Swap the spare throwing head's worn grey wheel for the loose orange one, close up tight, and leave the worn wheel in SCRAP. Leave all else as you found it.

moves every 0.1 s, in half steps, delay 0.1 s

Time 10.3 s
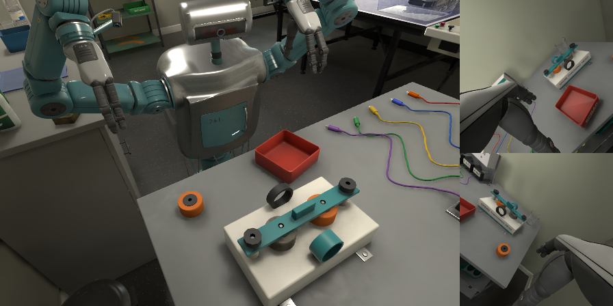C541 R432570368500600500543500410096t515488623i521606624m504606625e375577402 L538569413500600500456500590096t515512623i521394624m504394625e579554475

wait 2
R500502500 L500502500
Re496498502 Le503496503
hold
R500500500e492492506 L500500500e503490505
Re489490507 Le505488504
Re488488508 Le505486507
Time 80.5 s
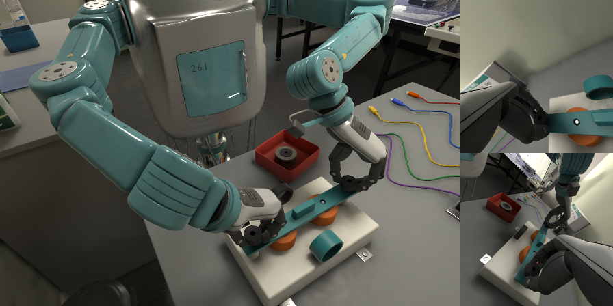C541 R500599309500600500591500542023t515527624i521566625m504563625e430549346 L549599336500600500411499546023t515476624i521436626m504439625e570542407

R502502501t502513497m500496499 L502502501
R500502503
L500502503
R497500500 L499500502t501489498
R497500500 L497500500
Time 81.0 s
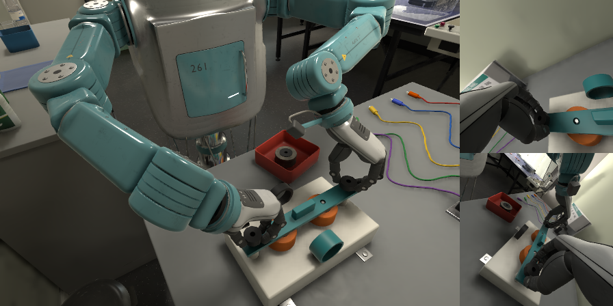C541 R500600309500600500591500542022t516527624i521566625m504563625e430549346 L549599337500600500411500546023t515476624i521437626m504439625e571543407

hold
R498500499 L497500497
R500500497 L500502497
R501502498 L503502497
L501502498t501488498i499508498m500503499
R500502500500506500500 L500502500500506500500t501487497
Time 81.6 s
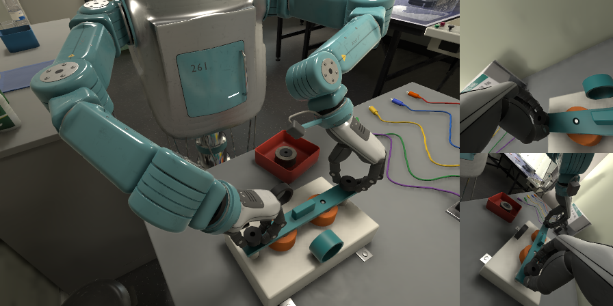C541 R500600309500600500591500542022t516527624i521567625m504563625e430549346 L549600336500600500411500546023t514476624i521437626m504439625e570543407

R498502499500538500500e445492494 L500502500500538500500t502485497i499509498m500504499
R498502499499570502500 L498502499500570500500
R497502500500584500500 L498502499500584500500i500509497
R497502500500584500500 L498504499500584500500t501488497i500508497m500503498
R497502500500582500500e460456501 L498502499500580500500t501487497i500509497e542498543
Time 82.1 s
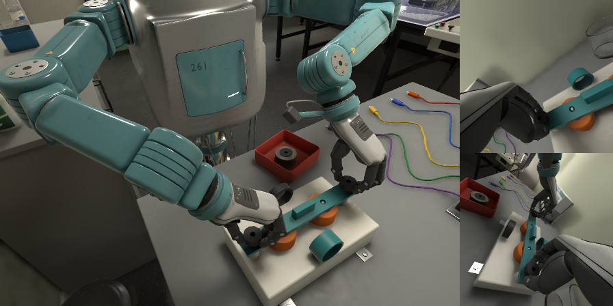C541 R499600309499600500600501501022t516528624i522567625m504562625e417546345 L549600336500600500438500578023t515475624i521436626m504439626e579542413

R499502502498578499500 L498502499500578500500
R499500502500568497500 L498500499500570500500t501486497m500504499
R500498500501542498500e500494500 L498498499499542502500t501488497m500503499
R501496498 L500496500t501486497m500504499
R500494500 L500494500t501490498i499507498m500503499
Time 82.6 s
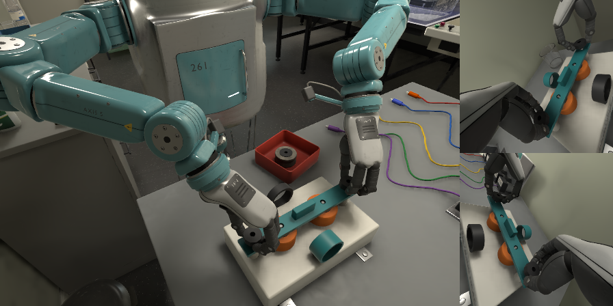C541 R499600309499600500582500443022t516527624i522567625m504563625e411538345 L549600336500600500495500600023t515475624i522436626m504439625e587542422

R500492500 L500492500
Lt501489497i499508498
Lt501487497i500509498
L500494500500500500500t501486496i500510497m501504498
hold
Li499510497
Rt500509497i499494498m500498499 Lt501490498i499507498m500503499
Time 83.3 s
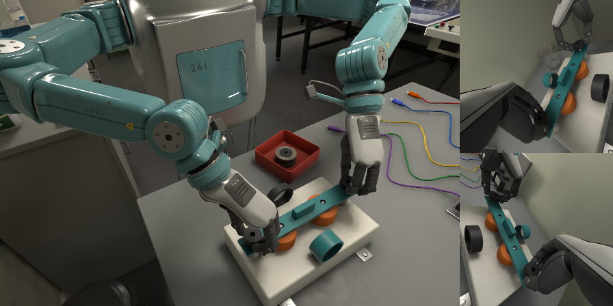C541 R499599309499600500582501442023t516527625i522567625m504563625e411538345 L549599336500600500496500600023t515475624i522436626m504439625e587542422

R502498501t500503500i500498500m500499500 L499498502t500497500i500502500m500501500
R503502503t500499500i500501500m500501500 L497502503t500501500i500499500m500499500
R503502503t500499500i500502500m500502500 L497504503t500501500i500498500m500498500
R507502504t500499500i500503500m500503500 L504504498t500502500i500498500m500498500
R531502507t501499500i500503500m500503500 L522504482t500502500i500498500m500497500
R553504505t501496499i500506500m500508500 L536504462t500506500i500492500m500492500
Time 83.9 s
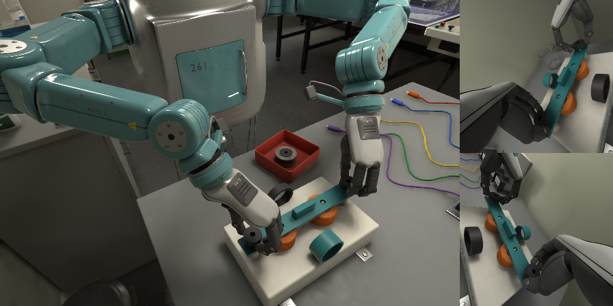C541 R500599310500600500581500442029t515523625i521569625m504565626e412539345 L549600335500600500496500600028t515478625i522434626m504437626e587543422

R557504485t501497499i500506500m500509500 L523504447t500506499i500491499m500489499e473498467
R542504459i500504500 L496504445
R503504446 L464502462i500497500m500495500
R468502453t496501499 L444500490t504498500
R446502481 L446500525
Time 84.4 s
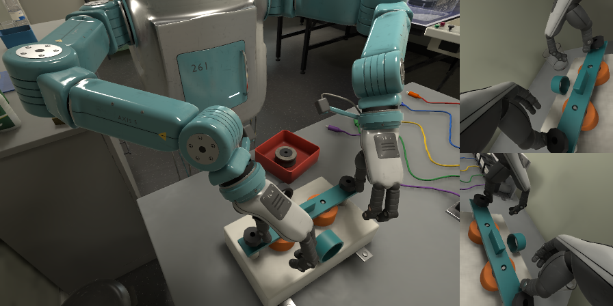C541 R509600301500600500581501442037t518523624i521575625m504574626e423541345 L549600324500600500496500600039t507480623i522425626m504425625e580543414

R440504513t495495500 L464502553t511505502
R463504542t497493501 L506506559t507511502
R498500553t499495501 L541504542t502509501
R528502541500500500500e511490499 L553504508t499502500
R543502520 L545502477t496500500
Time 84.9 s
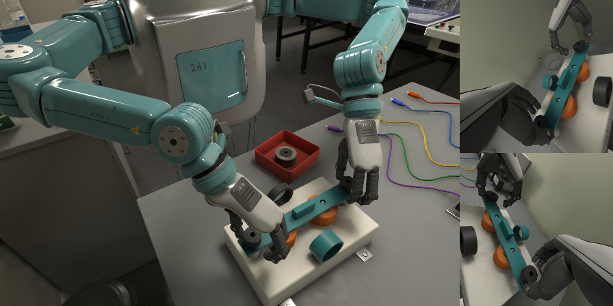C541 R502600309500600500581500442044t511516624i521575625m504574626e414541345 L549600334500600499496501600046t519486625i522425626m504425626e585543420

R547500490t503503500 L520500457t496496500e479496475
R539502462t503506500 L494502448t496494500
R506502445t500509500 L464502462t500493500
R471502447t497507500 L442500489t503493500
R445502473t495503500 L444500524t506497500
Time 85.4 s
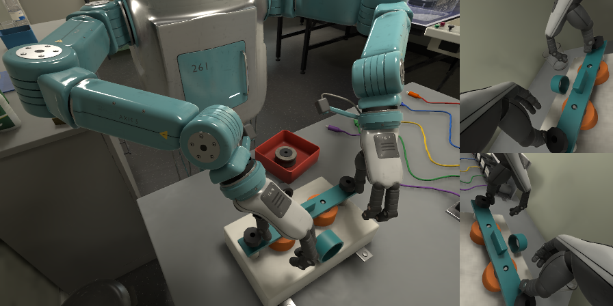C541 R510600303500600500581500442038t520522624i521575625m504574626e424541345 L550600325500600500496500600039t509480624i522425626m504425626e581543415

R441504509t494497500 L466502550t507504501
R464504540t497494500 L508504556501498498500t504509501
R496500551t499494500e472486503 L539502540t501509501
R528500541t502495501e510488500 L553502508t498508501
R547500521t505498501e537496499 L551502479t495504500
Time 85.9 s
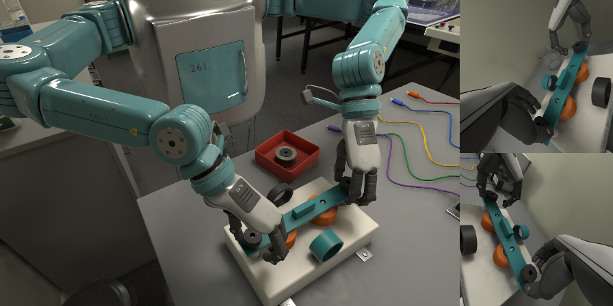C541 R501600309500600500581500442042t510517624i521575625m504574626e413541345 L548600334500600500496500600044t520484625i522425626m504425626e585543420

R550502489t505502500e552504499 L526502456t495500500
R537502461t504505500 L495502447t496497500
R506502445t501507499 L462502461t499496500
R472502449t497506499 L441502490t502494500
R446504474t494502500 L446502525t507497500e502492501
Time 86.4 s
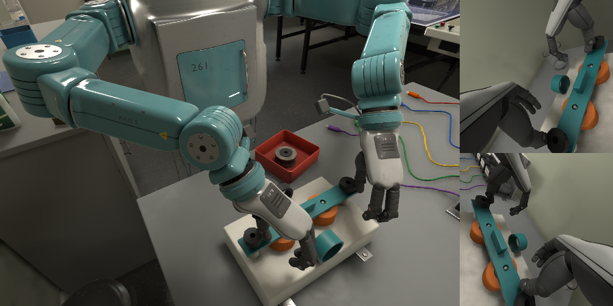C541 R509600302500600500581500442036t520524624i521575625m504574626e423542345 L549600325500600500496500600038t506478623i522425626m504425626e580543414

R440504507t494497500 L464502550t511504501e520490519
R461504541t496492501 L503506559t508512502e533496532
R495498553t498492501 L538504545t503513501e535500536
R530500543t501494501 L554504510t500510501e522502526
R547500521 L551504479t497506500e505504507
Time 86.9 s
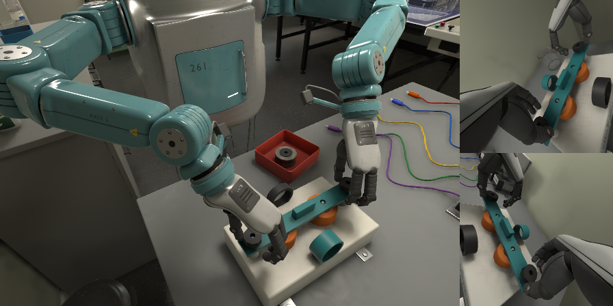C541 R501600309500600500581500442043t511517624i521575625m504574626e413541345 L549600334500600500496500600044t520484624i522425626m504425626e585542420

R550502489t504502500 L524502455t496502500e481504479
R539502459t503504500 L494502448t496497500e465504464
R506502443t501506500 L461500463t498494500e464500462
R470502445t497505500 L441500487t502492500
R444502474t495502500 L441500524t507494500
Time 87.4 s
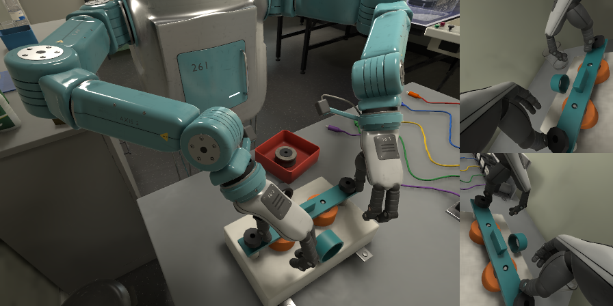C541 R510600303500600500581500442039t520521625i521575625m504574626e424542345 L551601325500600500496500600045t506485624i522425626m504425626e581543415

R436502509t495498500 L457500552t513501501
R459502544t497495500e448488501 L500502562t510510502
R495500556t499495500 L540502546t504510501
R531500544 L558504509t501507501
R550500521t502498500 L550504477t498505500
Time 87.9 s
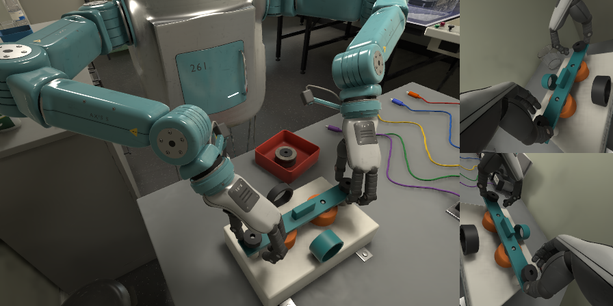C541 R501601309500600500581500442041t512518624i521575625m504574626e413541345 L549601335500600500495500600043t520483624i522425626m504425626e585542420

R554500488t503501500 L522500451t497502500
R543500460t505505500 L492500444t496498500e460500457
R511500442t505513500 L459500458t499495500e462496464
R480500439t502523500 L439500483t503489500e473494476
R455500460t495530499 L439502517t510486501
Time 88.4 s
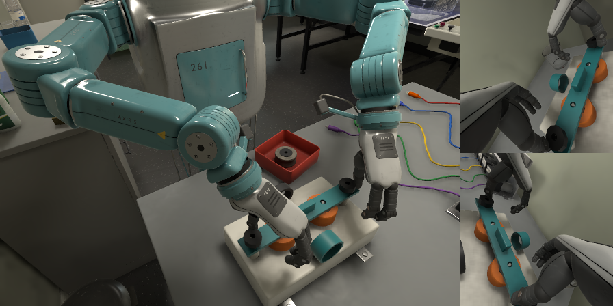C541 R509601305499600501581502442063t526497624i521575625m504574626e423542345 L551601326501600501496499600054t503494623i522425626m504425626e581543415

R442500486t488534499 L453500542t518485502
R448500516t484534498 L481500552t523490502
R462500534t478529496 L499500548t526494502
R478500521t478518496e475490502 L508500525t524491500
Rt482508497e492490501 L509502508t510498500
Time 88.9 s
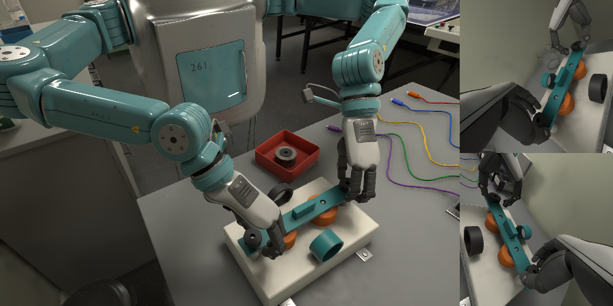C541 R500601311500600500581500441028t524532622i521575625m504574626e412541345 L548601336500600500496500600038t518478624i522425626m504425626e586542421

Rt483502498 Lt498503501
Rt483499499 L498500499t491504501
Rt483497499
Rt483495500
Rt483493500 L497502497t498501500
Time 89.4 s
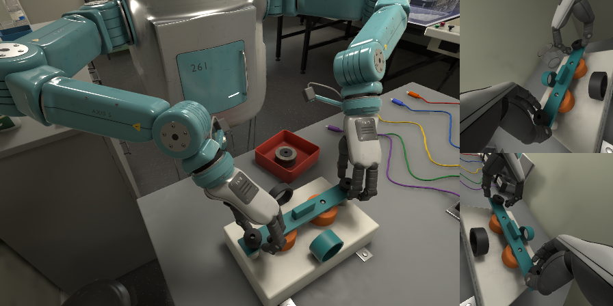C541 R501601312500600501582500442029t517531622i521575625m504574626e412540345 L549601337500600500495500600040t516480625i522425626m504425626e587542422

Rt483491500 L495502496
Rt484491499
Rt494493500
Rt509496502
Rt513498502
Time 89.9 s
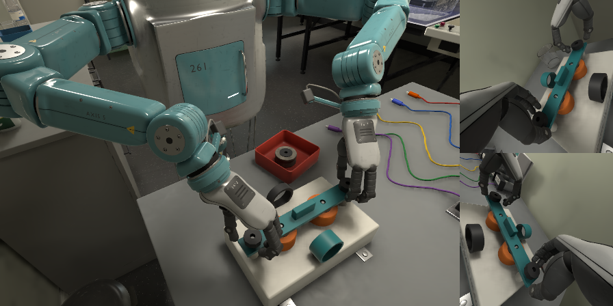C541 R499601310500600500581500442040t503519623i521575625m504574626e411540345 L548601336500600500496500600041t515481625i522425626m504425626e587542422

R500496500t512500501 L500496500
R498488499 L500488500
R500482500t503500500 L500482500
R500480500 L500480500e498484499
R501484498500494500500 L500484500500496500500
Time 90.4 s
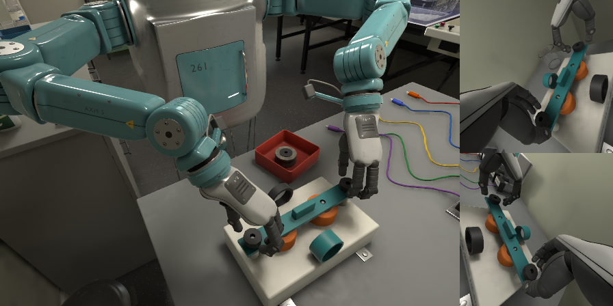C541 R499598310500600500581500442040t515519624i521575625m504574626e411539345 L548598336500600500495500600041t515481625i522425626m504425626e587541422

R501492498500486500500 L500492500500486500500
R500500500500472500500 L500500500500472500500
R500502500500456500500 L501500498500456500500
R500500500500446500500 L498502499500444500500
R500502500500440500500 L498502499500438500500e468496466
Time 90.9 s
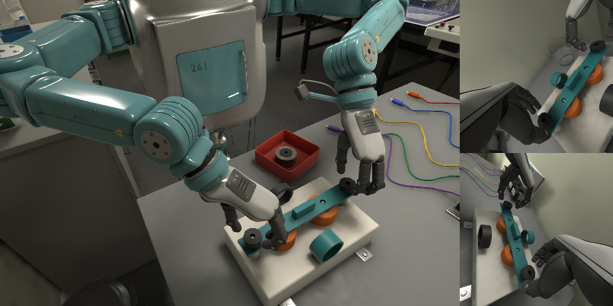C541 R499597310500600500593500464040t515519624i521575625m504574626e411540345 L549597336500600500470500595041t515481625i522425626m504425626e585539420

R500506500500436500500 L500504500500438500500
R500510500500434500500 L500508500500438500500
R500512500500436500500 L500512500500438500500
R500516500500440500500 L500516500501440498500e456506466
R500516500500452500500 L500516500501452498500
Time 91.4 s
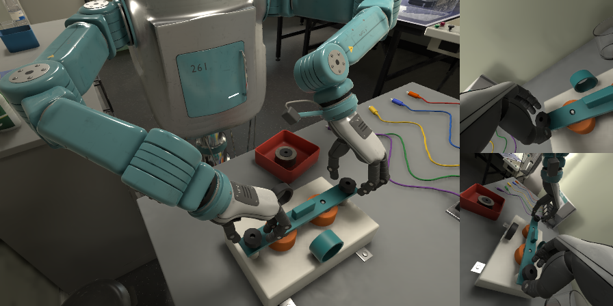C541 R499599310500600501596500527040t515519624i521575625m504574626e423549345 L548600336499600500419499559041t515481625i522425626m504425626e573540409

R500512500500468500500m500499500 L498510499498468499500t500499500i499502500m500501500
R500506500497482500500t500505500i500495500m500494500 L499508502500482500500t500494500i499507500m500505500
R500502500
Ri500495500m500494500 Lt500495500i500507500m500505500
R501502498500500500500t500504500i500495500m500494500 Lt500495500i500507500m500506500
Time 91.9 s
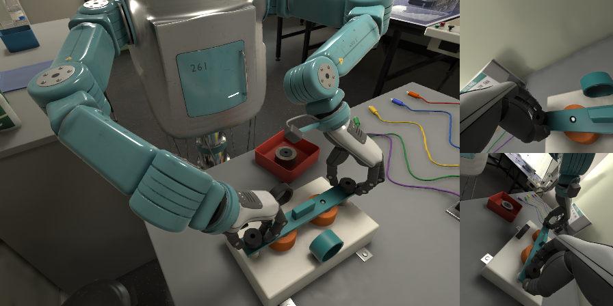C541 R499601310500600500591500542032t515523624i521571625m504569626e429550346 L548601336500600500411500545031t515476625i521431626m504429626e569542406

Rt500504500i500495500m500494500 Lt500495500i500504500
R500500500t500504500i500495500m500494500 Lt499500500i500502499m500506500
Rt500501500i500499500m500499500 Lm500506500
Rt501512497i499493498m500496498 Lt500492498i500508498m500502499
Rt502522493i499487495m501493496 Lt501480494i500515496m500504497
Rt502527490i499483494m501490495 Lt502471490i499520494m500507496
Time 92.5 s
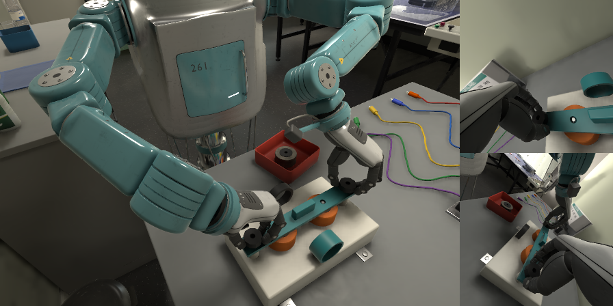C541 R500601310500600500591500542026t515525625i521567626m504565626e429550346 L549601336500600500411500546026t515475625i521434626m504435626e569542406

Rt502525491 Lt502478493i499515495m500506497
Rt502526491i499482494m500489496 L500500500
Lt502479494i499516495m501507498
R500500500500514500500 L500500500500514500500t502478493
R500500500500534500500 L500500500500534500500t502477493
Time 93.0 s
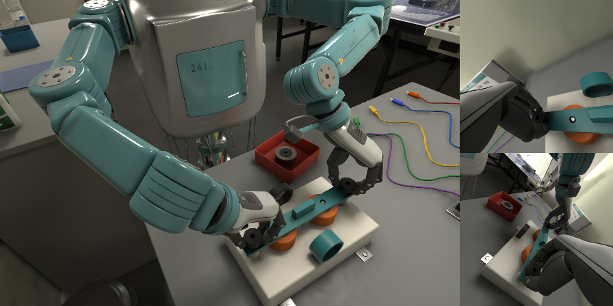C541 R499601310500600500591500541023t516527624i522565625m504564625e429550346 L548601336500600500412500547023t515473624i521435626m504435625e569542406

R498498499500546500500e443488494 L500500500500546500500i499517495
R498500499500552500500 L500500500500550500500t502476492m500507497
R500500497500554500500 L500500500500552500500m500508497e536492529
R498500496500552500500t509526491i498485495 L500500500500552500500t502474491i498518493
R499498494500544500500t512526491m501488495 L500500500500542500500t503472490i498520492m501509496
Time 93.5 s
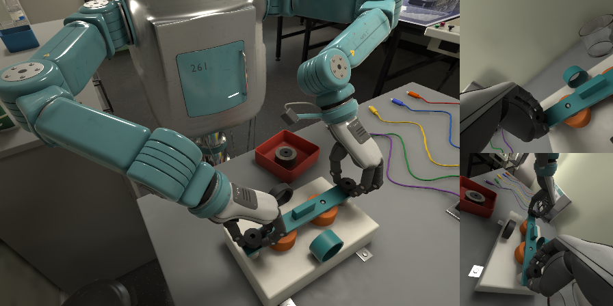C541 R500601311500600500600500499022t507528623i523564625m504565626e416548345 L548601336500600500440500580023t515473624i522435626m504435625e578541412

R499498494500532500500t515526492 L501500498499528502500i499520493
R498498496500522500500 L503500500499520502500
R498498496500520500500t517526491 L500500500500516500500
R500500500500496500500 L500500500500494500500
Rt519526491
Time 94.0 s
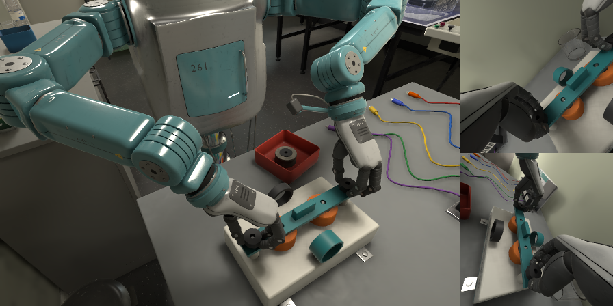C541 R500601311500600501597500478021t506528623i523563625m505565625e412545345 L548601336500600500459500591022t516473624i522436626m504436625e583541417

hold
Rt520527490i497485494
hold
L500500500500508500500
L500500500500528500500
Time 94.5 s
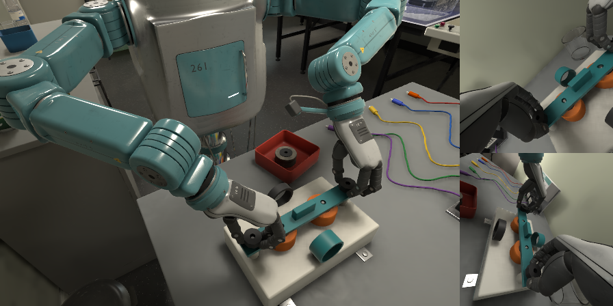C541 R500601310500600501599500483022t510528624i522565625m504564625e412546345 L548601336500600500455500589022t515473624i522436626m504436625e582541416

Rt518527490i498483494m500489496 L500500500500544500500
L500500500500550500500
L500500500500552500500e516494518
L500500500500552500500
L500500500498552499500
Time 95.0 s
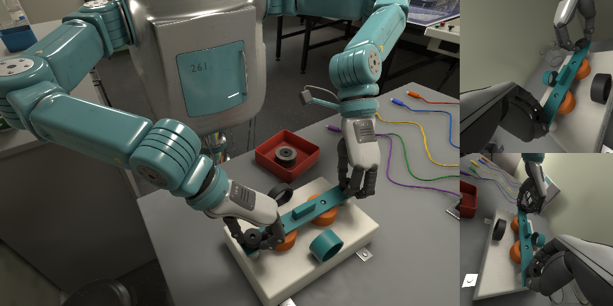C541 R500601310500600501599500483022t511528624i522565625m504564625e413546345 L548601336500600500495500600022t515473624i522436626m504436625e586541421

L501500498500550500500t505471490
L501498498500550500500
L502498501500552500500
L500500500500552500500
L500500500498552499500
